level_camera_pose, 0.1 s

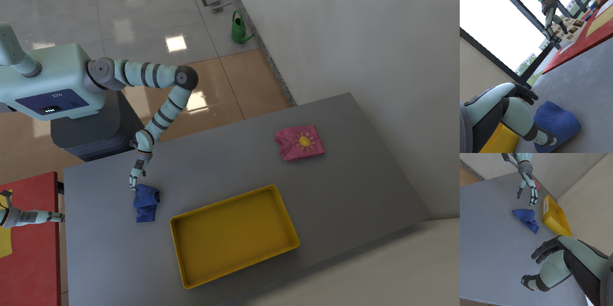R -626 865 85, 1 100 0, 100 -1 -3, 34, tips 12 16 104, 18 62 105, 4 63 105. L -354 913 243, -10 92 -39, 22 40 89, 69, tips 12 1 104, 18 -80 105, 3 -80 105. Base. Camera 998, 4 92 39, 100 -4 0
R343716271501600500600499497034t500500500i500500500m500500500 L411728311490592461522540589069t500500500i500500500m500500500 B500500500

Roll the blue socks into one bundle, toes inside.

Ri500499500 L411728310490592461522540589069
